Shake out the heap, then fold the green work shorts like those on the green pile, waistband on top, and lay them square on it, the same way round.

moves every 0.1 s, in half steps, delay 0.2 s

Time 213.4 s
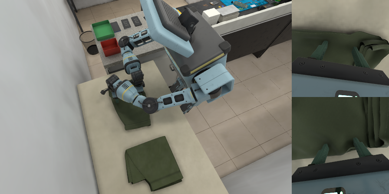C561 R481758400500600500471500596073e458701473 L436758387491600496471501596071e504701346

R500510500 L500510500500500500497
hold
hold
hold
hold
hold
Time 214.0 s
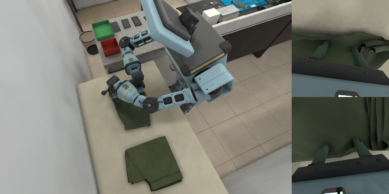C561 R481760400500600500471500596073e458703474 L436760387491599496471501596069e505702347

R500508500500500500490 L500508498500500500490
R500508500500500500490
R500508500500500498490
hold
hold
hold
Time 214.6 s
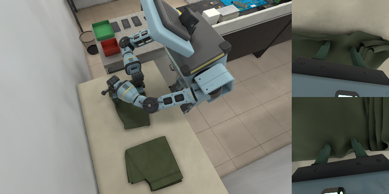C561 R481760400500600500471500596060e458703474 L436760387490599496471501596059e505702347

R500508502500500500490 L500508498500498500490
R500508502500500500490 L500508498500498500490
R500508500500500500497
L500508498500500498497
hold
L500508498500500500500
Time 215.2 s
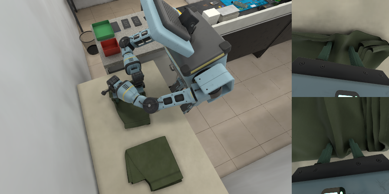C561 R481760400500600500471500596048e458703474 L436760387490599496471501596049e505703347

R500508502500500498490 L500508498500500500490
R500508502500500498490 L500508498500500500490
R500508500500502500497 L500508498500500500497
hold
hold
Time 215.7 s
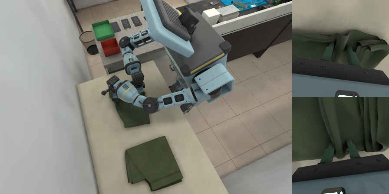C561 R481760400500600500471500596038e458703474 L436760387491599496471501596037e505703347

hold
R500508502500500498490 L500508498500500498490
R500508502500500498490 L500508498500500498490
R498508502502500500496 L500508496500498500497
hold
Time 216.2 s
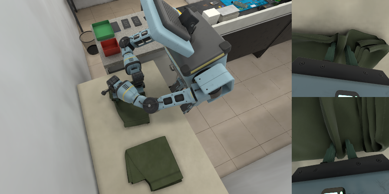C561 R481760400500600499471501596027e458703474 L436760387491599496471501596026e505702347

hold
hold
R500508502500500498490 L500508498500500500490
R500508502500500498490 L500508498500500500490
R500510502500500500495 L500510498498500498496
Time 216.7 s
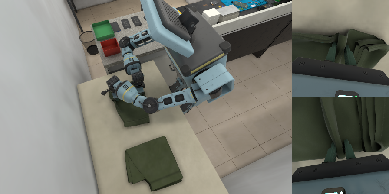C561 R481760400500600500471500596024e458703474 L436760387490599497471500596024e505703346

hold
hold
hold
R500510500502500498494 L500510498500500500493
R500510500500500498494 L500510498500500500493
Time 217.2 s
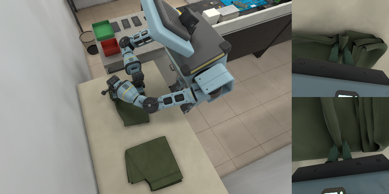C561 R481760400499600499471500596013e458703474 L436760387490599496471501596013e505702347

hold
R500510502
hold
hold
hold
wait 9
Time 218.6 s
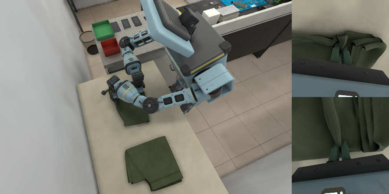C561 R481760400500600499471501596008e458703474 L436760387490599496471501596008e505702346

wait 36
R500502502 L498502498
R500494502 L498494498
R500482500 L498482498
R502472500 L500472498
R502470500 L500470498
R500472502 L500472500
R500474500 L500476500
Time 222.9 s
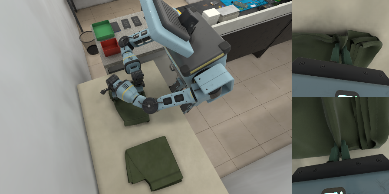C561 R481756400500600499471501596008e458701474 L436756387490599496471501596008e504701345

R502476500 L500478500
R502482500 L500482500
R500488500 L500488500
R500494500 L500494500
hold
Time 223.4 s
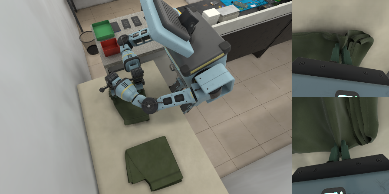C561 R481750400500600499471501596008e456698473 L436750387490599496471501596008e503699344

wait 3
L500502500
hold
L500502500
hold
hold
R502484500 L502484500e496488492
R502464498496498498500 L502466498
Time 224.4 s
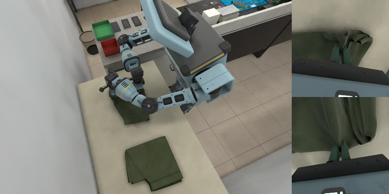C561 R481749400500600499471501596008e456698473 L436749387490599496471501596008e503698344

R502448496492498498500 L500450496
R502440498492500496500 L502440496502498500500
R502438496492500496500 L502436494
R504438494492498496500 L502438494
R504438494492498496500 L502438492
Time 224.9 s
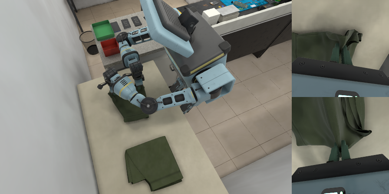C561 R481737400502600494471506595008e455693474 L436737386490599497470500595008e502694342

R504440494492500496500 L504442492
R504440494492500496500 L504440490
R506442492492498496500 L506442488498498500500e493460486
R506442488490498496500 L505442484e495446478
R507442484490498496500 L507444480498498498500e497438474
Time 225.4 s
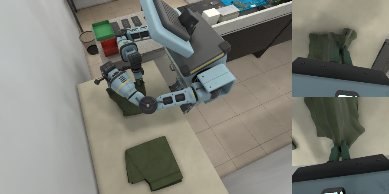C561 R482720398505599486470515594008e453686475 L437720384490599497470500595008e500686339

R509444480490498496500 L509444478498498498500e499436472
R509444478490498496500 L509444474e503436470
R511444476490498496500 L511446470498498498500e507436472
R511446474490498494500 L513446467e511438470
R513446471488498494500 L513446465498498500500e513444469
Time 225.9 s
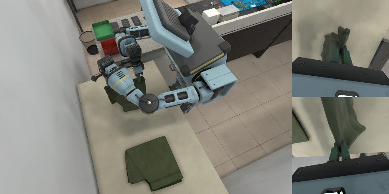C561 R484704393508597476469525592008e451680472 L439704377491599495468502595008e500670332

R513448469488500496500 L513450463496498500500e515448473
R513452469490500498500 L513452465e515452477
R513462473492498496500 L513460469498500498500e515462479
R509472480494498496500 L509472474e511472484
R505478486 L505478482e510480488
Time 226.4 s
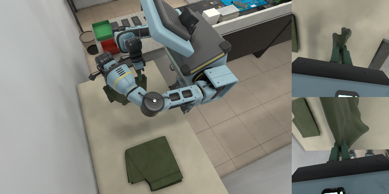C561 R487691385511594468469534589008e451673465 L443691369491599492467504594008e504655324

R504486492498500500500 L504486490500498500500e506484494
hold
hold
hold
hold
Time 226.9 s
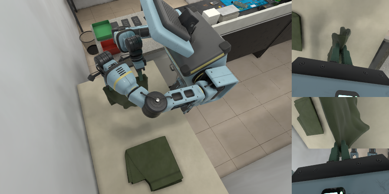C561 R489686382512593465469537588008e451671462 L445686365492599492466505594008e506649321

hold
hold
hold
hold
hold
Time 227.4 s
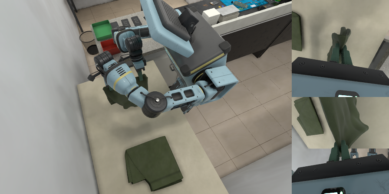C561 R488686382512593465469537588008e451671462 L445687365493599492466505594008e506649321

hold
hold
hold
hold
hold
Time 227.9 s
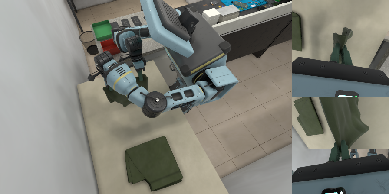C561 R488686382512593465469537588008e451671462 L445687365493599492466505594008e506650321

hold
hold
hold
hold
hold
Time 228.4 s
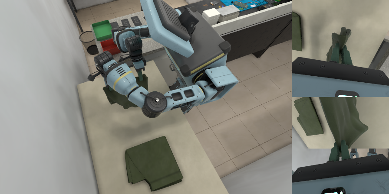C561 R488686382512593465469537588008e451671462 L445687365493599492466505594008e506650321

hold
hold
hold
hold
hold
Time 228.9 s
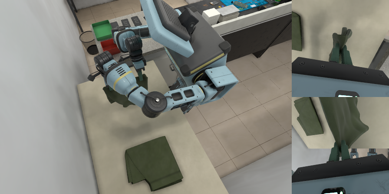C561 R488686382512593465469537588008e451671462 L445687365493599492466505594008e506650321

hold
hold
hold
hold
hold
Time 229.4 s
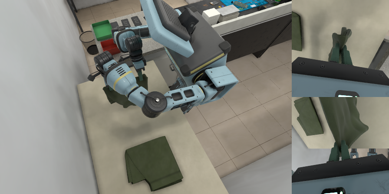C561 R488686382512593465469537588008e451671462 L445687365493599492466505594008e506650321

hold
hold
hold
hold
hold
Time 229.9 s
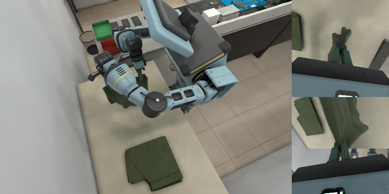C561 R488686382512593465469537588008e451671462 L445687365493599492466505594008e506650321

hold
hold
hold
hold
hold
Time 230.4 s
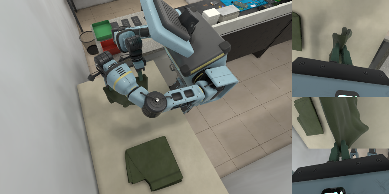C561 R488686382512593465469537588008e451671462 L445687365493599492466505594008e506650321

hold
hold
hold
hold
hold
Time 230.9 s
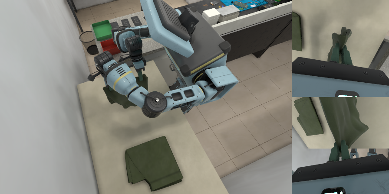C561 R488686382512593465469537588008e451671462 L445687365493599492466505594008e506650321

hold
hold
hold
R506500488494500496500 L503500486494500498500
R511500474488500494500 L509500472488498496500e510484492
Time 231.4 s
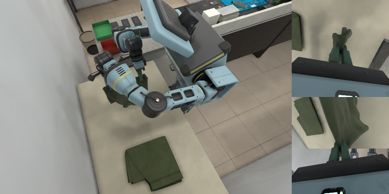C561 R488686382512593465469537588008e451671462 L445687365493599492466505594008e506650321

R515500461486500495500 L514500459484498495500e512470492
R518500453484500495500 L518500453480498495500e518466487
R522500449480500493500 L520500449480498493500e516464489
R520498447480500493500 L518500447480498493500e514468493
R520498449480500493500 L518498449480498493500e516466495
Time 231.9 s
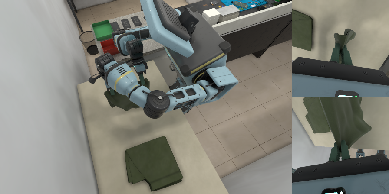C561 R492687372517587454471549582008e452674458 L448687355497598479465519592008e508644319

R520500449480500493500 L518500449480496493500e516466497
R520500451480500493500 L518500451480496493500e512470502
R520498451480498493500 L518498451478498493500e512470504
R520500451480498493500 L518498449478498493500e514472501
R518498451480500493500 L516496451480498495500e512478500
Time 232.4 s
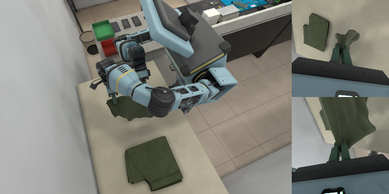C561 R497687358522576439475565572008e454681452 L453687341505592461465538585008e512635318

R518498455482500493500 L516498457482498495500e510478504
R517498461484500495500 L515498461484498495500e510474508
R513498471488500496500 L511498470488500496500
R509500480490500496500 L507500480490500496500
L504500490
